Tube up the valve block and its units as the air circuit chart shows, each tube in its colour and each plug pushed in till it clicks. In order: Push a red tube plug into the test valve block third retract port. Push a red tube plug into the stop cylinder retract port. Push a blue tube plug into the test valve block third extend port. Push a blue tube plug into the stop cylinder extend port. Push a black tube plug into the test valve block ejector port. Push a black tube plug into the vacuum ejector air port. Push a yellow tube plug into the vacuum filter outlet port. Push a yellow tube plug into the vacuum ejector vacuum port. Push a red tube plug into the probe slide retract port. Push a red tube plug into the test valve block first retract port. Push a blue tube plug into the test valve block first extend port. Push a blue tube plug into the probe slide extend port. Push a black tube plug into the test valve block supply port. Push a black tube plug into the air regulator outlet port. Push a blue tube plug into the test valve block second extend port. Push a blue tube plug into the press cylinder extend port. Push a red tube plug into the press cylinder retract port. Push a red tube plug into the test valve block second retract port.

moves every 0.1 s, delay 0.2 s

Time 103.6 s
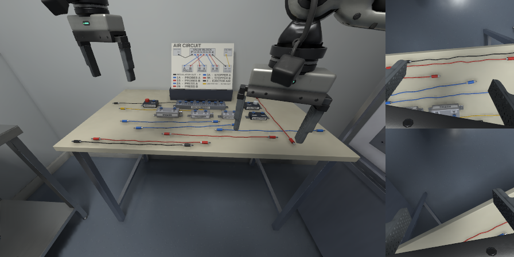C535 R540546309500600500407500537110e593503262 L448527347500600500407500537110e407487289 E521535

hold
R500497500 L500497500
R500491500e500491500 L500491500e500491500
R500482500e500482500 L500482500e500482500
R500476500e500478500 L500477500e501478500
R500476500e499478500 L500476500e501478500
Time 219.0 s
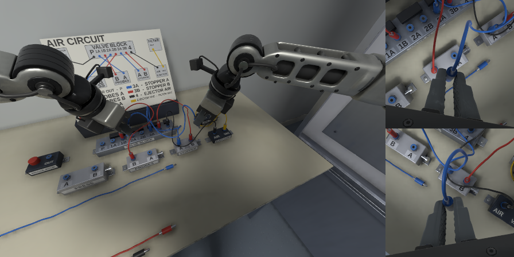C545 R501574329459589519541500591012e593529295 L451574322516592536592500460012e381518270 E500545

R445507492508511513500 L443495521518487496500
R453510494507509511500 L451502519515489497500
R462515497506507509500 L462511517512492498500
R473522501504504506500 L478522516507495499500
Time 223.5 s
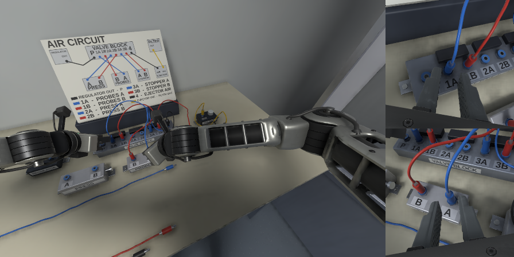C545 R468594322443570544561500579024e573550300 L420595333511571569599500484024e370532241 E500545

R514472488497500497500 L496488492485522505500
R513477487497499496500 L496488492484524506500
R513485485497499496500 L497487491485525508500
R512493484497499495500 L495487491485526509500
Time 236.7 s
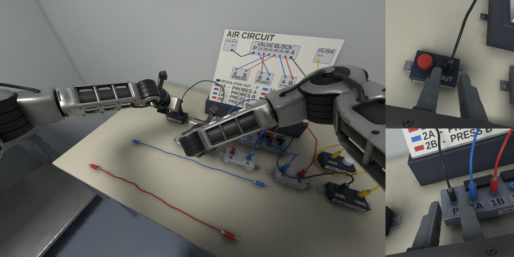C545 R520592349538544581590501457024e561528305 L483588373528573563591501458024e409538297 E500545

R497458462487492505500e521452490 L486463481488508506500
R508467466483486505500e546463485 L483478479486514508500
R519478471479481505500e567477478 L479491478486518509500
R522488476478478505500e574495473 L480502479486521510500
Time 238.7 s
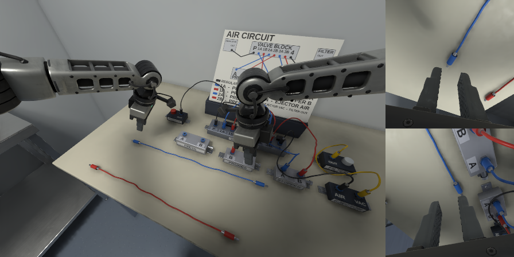C545 R545592305529594482552501585024e593518293 L451597346462592509477500403024e415527301 E500545

R510521495498491492500 L493510497502508506500
R505511498499496497500 L497505498501504503500
hold
R500500500500500500500
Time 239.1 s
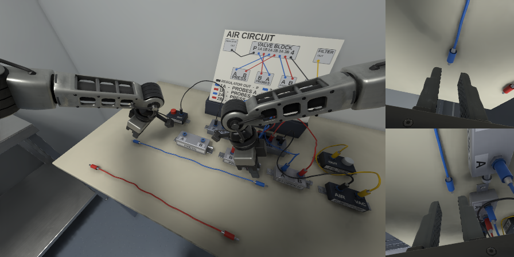C545 R551603302546587482536500593024e588523297 L447603345454586519461500408024e415529301 E500545

hold
R501501500500500499500 L499501501
R505505498499501495500 L495505502502499504500
R510510496497501490500 L491511503504499509500
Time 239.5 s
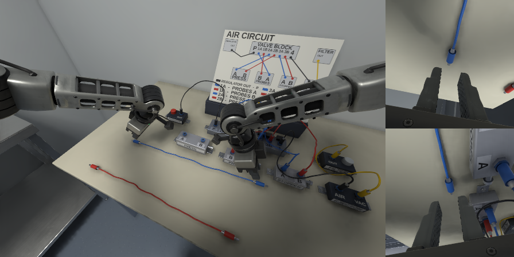C545 R551603302547586482535501594024e588523297 L447603345453586519461500408024e415529301 E500545

R514514496495501487500 L488515505505499513500
R514517496495501486500 L487518505506499514500
R509520497497501490500 L492519503505499510500
R504520498498500494500 L497518501502499505500
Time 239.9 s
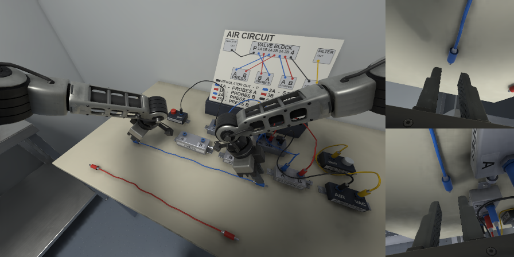C545 R556608300559577476537500593024e584526299 L443608346441577524462500407024e418531302 E500545

R501516499499500497500 L499515500501500503500
R500512500 L500511500
R500506500500500500500 L501506500
L500502500500500500500
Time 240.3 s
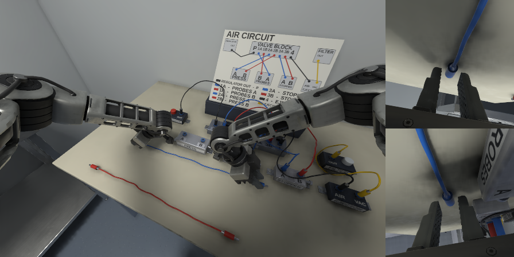C545 R557616299566571474537500593024e578534301 L441616347435571526463500407024e424538304 E500545

R500500500
R500500500500500500476 L500500500500500500476
hold
hold
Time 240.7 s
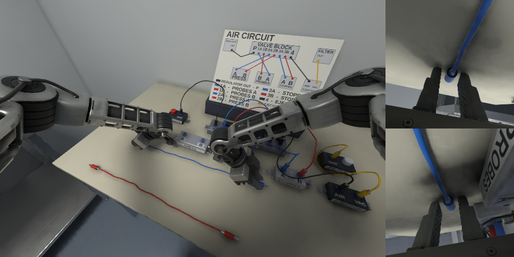C545 R557617299566571474537500593023e578534301 L441617347435571526463500407024e424538304 E500545

hold
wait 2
R497486502501500502500 L503492499499500498500
R494471503502500504500 L506484497498500495500
R491459503503500507500 L509477496498500493500
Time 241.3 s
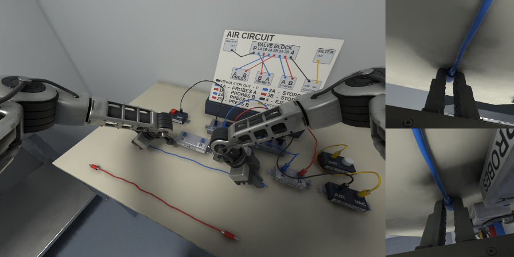C545 R557614300565572474537500593012e578533301 L442616347435572526463500407012e424537303 E500545

R490453504503502509500 L511474496497498491500
R492455507505506513500e527467485 L515475496495493485500
R494463510508509517500 L518478495493488479500
R495472512509512519500 L519483496494485477500
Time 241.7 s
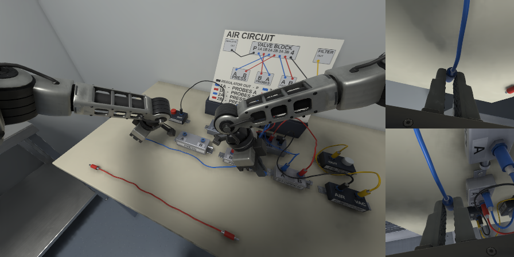C545 R553597302555580477539499592012e584523299 L446606345444580521465501406012e420532303 E500545

R497480513510514519500 L519488497495484476500
R498483513511514518500 L519490497497484476500
R498483513512513518500 L519489498498483476500
R499483515514514517500 L520488499500483475500e481502490
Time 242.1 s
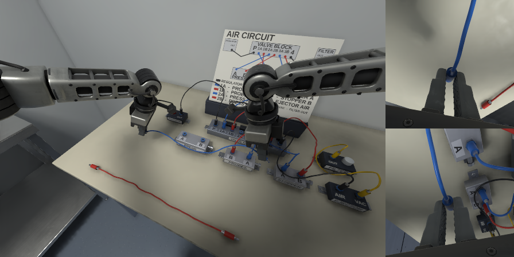C545 R551585307523596484558500581012e602515286 L455598343478597503491501400012e411530299 E500545

R499484517515514517500 L521487501502483475500
R499485520516514516500 L522487501503484476500
R501487523517515516500 L522488501504484476500
R503490527519515515500 L523488502506484476500
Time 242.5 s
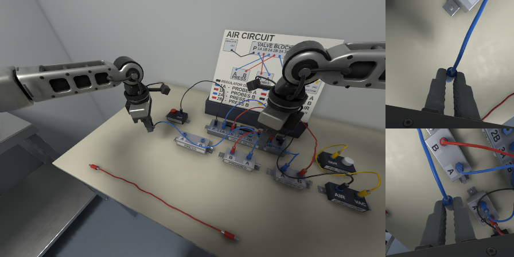C545 R551578314499600502573499569012e612515277 L464593343510599502514501401012e405531296 E500545

R505493531520515514500 L525489503508484477500
R506497536521515513500 L526490503509485479500
R507501539522515512500 L526491503509486481500
R508506539521515510500e505511493 L524492504509487483500
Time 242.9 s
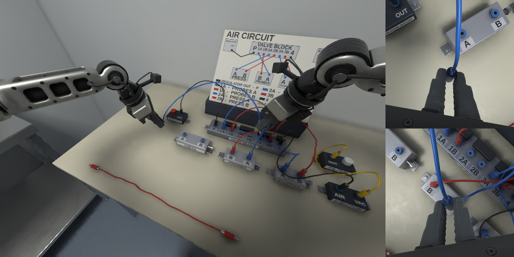C545 R553574327481592534587499550012e620519266 L474588344542589518538501408012e396535289 E500545

R508510536519514508500e503510498 L523495504508489486500
R504517530515510506500e499511505 L520501505506492490500
R501524524510506503500 L517506506504495493500
R499530519505503501500 L513511507502497496500
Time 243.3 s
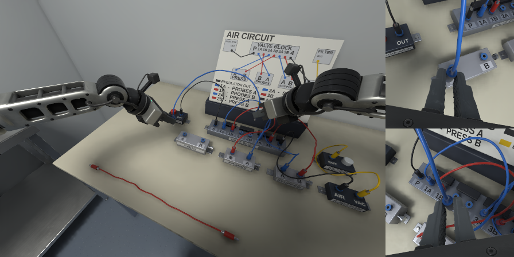C545 R556578343480575563595500530012e622525263 L485586346556574537555500416012e393540286 E500545

R497532514 L511513508501499499500
R497528510 L509512506
R498521507 L506509504
R499512504 L503505502
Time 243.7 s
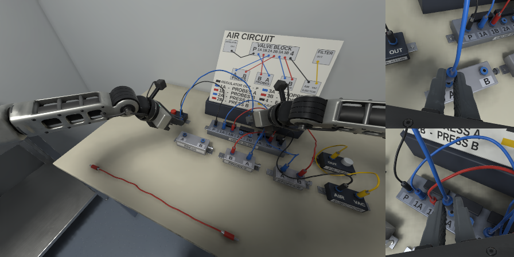C545 R556591351481570569596500526012e620531268 L491591349559570541558500418012e397544288 E500545

hold
hold
hold
hold
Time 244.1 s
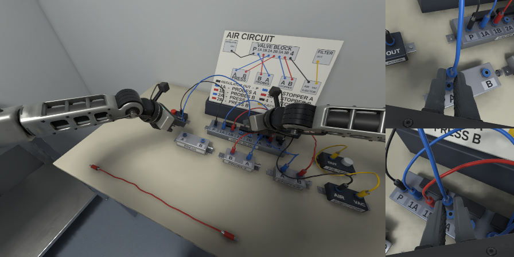C545 R555595352481570569596500526012e618534270 L492593349558570541558500418012e399546289 E500545

R498504499 L501504498
R495508498 L502508496
R495511498 L503511496501500500500
R496512499e497505504 L503512497
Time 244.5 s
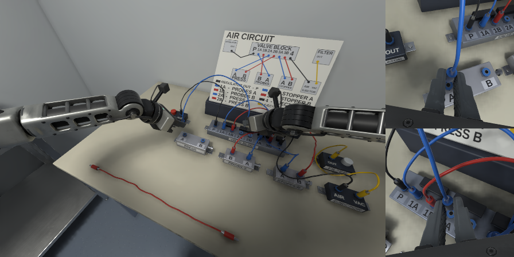C545 R554597352481570569596500526012e618535271 L492595348558570541558500418012e399547289 E500545

R498512500e498503503 L501512499e501503501
R500511500e499502502 L500511500
R500509500 L500508500
R500508500 L500508500
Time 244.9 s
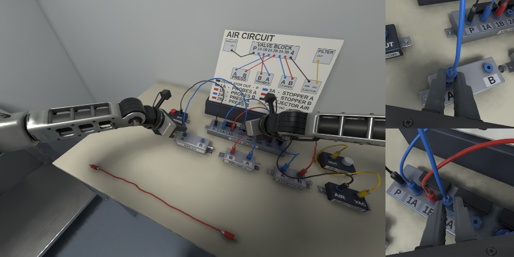C545 R553601352481570569596500527012e616536273 L493599348558570542558501418012e399548289 E500545

R500509499 L500509500
R500509499 L500509500
R500510499 L499511500499499501500
R500513499498500499500 L499512500498499502500
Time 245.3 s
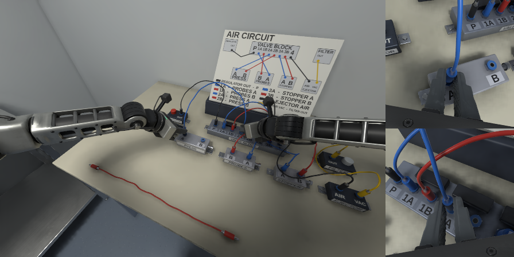C545 R553604352481569569596500526012e616538273 L493602348559569542558501418012e400549289 E500545

R500513498497500499500 L498513499
R501515498496500500500 L498515499497500503500
L498515499
hold
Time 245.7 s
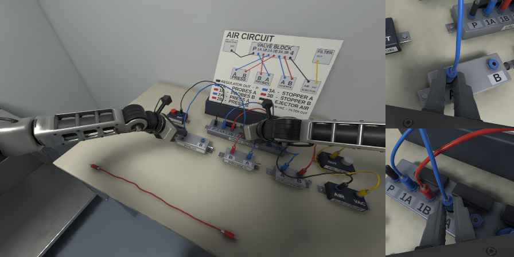C545 R553606352481570569596500527012e616539274 L493603348558570542558501419012e400550290 E500545

hold
hold
R500505498498500499500 L499505500499500501500
R500501499500500500512 L499501500500500500512
R500500500 L499500500
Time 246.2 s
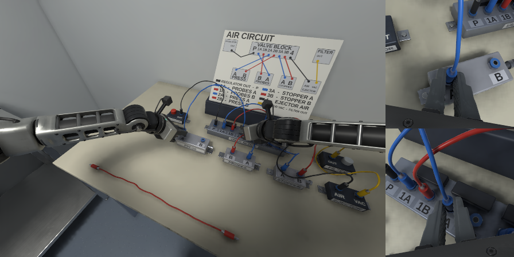C545 R553606352481570569596500527012e616539274 L493604348558570542558501419012e400550290 E500545

hold
R500499500
R500498498 L499497500
R502488491 L493487495
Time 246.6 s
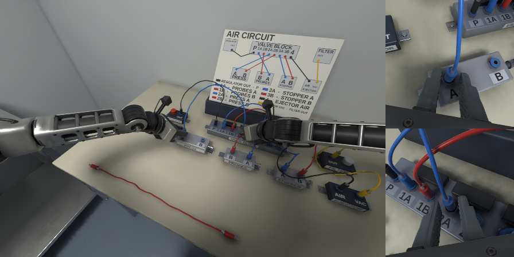C545 R553606352481570569596500527024e616539273 L493603348558570542558501419024e400550289 E500545

R505475483 L486476490
R508462475e516482476 L481469485500500501500
R509455471499500499500 L478469484499501501500
R509450470496500499500 L479480486498502502500
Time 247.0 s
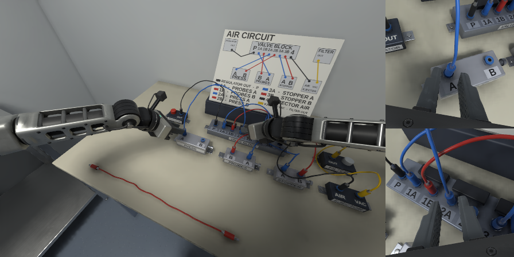C545 R555596345481570569596500527024e621534266 L487594344558570542558501419024e394546285 E500545

R508448470494499499500 L481492490497504504500
R504450467491498497500 L479499490496505506500e490487491
R498455462488495496500 L475502488495506508500
R485469456482490493500e497480504 L467503484494509510500
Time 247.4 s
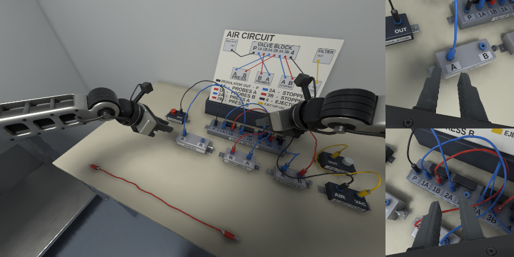C545 R558573331482576563596500528024e626527253 L478589339555575536554501416024e387539280 E500545

R475485452478485490500e490477521 L461503481493511512500
R469500453476483488500e483476534 L458505480492513515500
R469511455476482487500e477478541 L459507480492515519500
R471517458478483487500e470481544 L460509482492517522500
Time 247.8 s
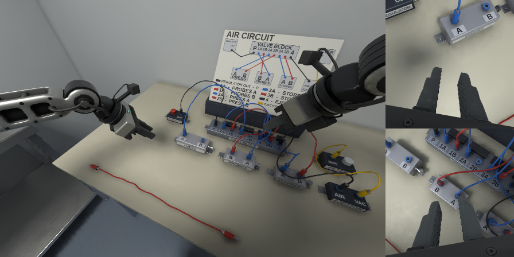C545 R551565313482591539590499544024e625520256 L464590332547585523542501409024e383536275 E500545

R472521461480484486500 L462510484493518524500
R474524464483484486500 L464511485494519525500
R477524466485485486500 L465511487496519526500
R479524467486487486500 L467510489499518526500
